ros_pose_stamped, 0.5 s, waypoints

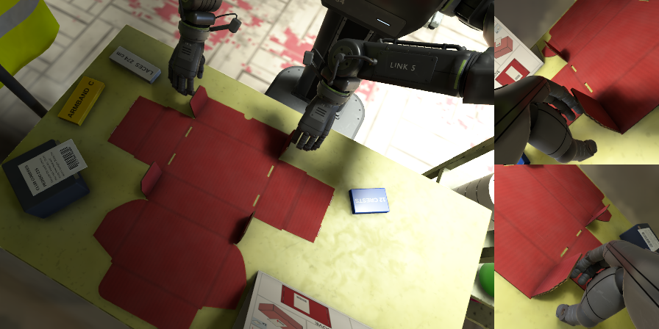R 443 -257 68, -6 1 -100, 99 14 -5, 36, tips 13 15 104, 18 64 105, 3 63 105, -10 64 102, -23 66 92. L 418 20 68, -5 -2 -100, -100 -3 5, 35, tips 13 -15 104, 18 -63 105, 3 -63 105, -10 -64 102, -23 -65 92. Base. Camera 786 29 730, -33 -11 -94, -51 86 8
right_pose: {position: {x: 0.4426, y: -0.2575, z: 0.0681}, orientation: {x: -0.657, y: -0.754, z: 0.014, w: 0.026}}
right_gripper: {position: 0.0355}
right_thumb: {thumb_x: 0.0128, thumb_y: 0.0154, thumb_z: 0.1044}
right_index: {index_x: 0.0185, index_y: 0.0635, index_z: 0.1052}
right_middle: {middle_x: 0.0033, middle_y: 0.0635, middle_z: 0.1049}
right_ring: {ring_x: -0.0105, ring_y: 0.0640, ring_z: 0.1023}
right_little: {little_x: -0.0230, little_y: 0.0659, little_z: 0.0920}
left_pose: {position: {x: 0.4180, y: 0.0204, z: 0.0678}, orientation: {x: 0.719, y: -0.694, z: -0.013, w: 0.023}}
left_gripper: {position: 0.0352}
left_thumb: {thumb_x: 0.0126, thumb_y: -0.0154, thumb_z: 0.1044}
left_index: {index_x: 0.0183, index_y: -0.0632, index_z: 0.1051}
left_middle: {middle_x: 0.0034, middle_y: -0.0633, middle_z: 0.1052}
left_ring: {ring_x: -0.0105, ring_y: -0.0636, ring_z: 0.1022}
left_little: {little_x: -0.0232, little_y: -0.0655, little_z: 0.0918}
base: {forward: 0.0000, left: 0.0000, turn_left: 0.000}

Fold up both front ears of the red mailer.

right_pose: {position: {x: 0.4386, y: -0.1986, z: 0.0456}, orientation: {x: -0.585, y: -0.809, z: -0.003, w: 0.050}}
right_gripper: {position: 0.0352}
right_thumb: {thumb_x: 0.0131, thumb_y: 0.0152, thumb_z: 0.1046}
right_index: {index_x: 0.0177, index_y: 0.0638, index_z: 0.1052}
right_middle: {middle_x: 0.0034, middle_y: 0.0632, middle_z: 0.1054}
right_ring: {ring_x: -0.0105, ring_y: 0.0638, ring_z: 0.1023}
right_little: {little_x: -0.0230, little_y: 0.0657, little_z: 0.0921}
left_pose: {position: {x: 0.4245, y: -0.0379, z: 0.0451}, orientation: {x: 0.653, y: -0.756, z: 0.006, w: 0.049}}
left_gripper: {position: 0.0351}
left_thumb: {thumb_x: 0.0122, thumb_y: -0.0152, thumb_z: 0.1046}
left_index: {index_x: 0.0185, index_y: -0.0632, index_z: 0.1052}
left_middle: {middle_x: 0.0034, middle_y: -0.0631, middle_z: 0.1054}
left_ring: {ring_x: -0.0105, ring_y: -0.0635, ring_z: 0.1022}
left_little: {little_x: -0.0226, little_y: -0.0657, little_z: 0.0917}
base: {forward: -0.0001, left: 0.0001, turn_left: 0.000}
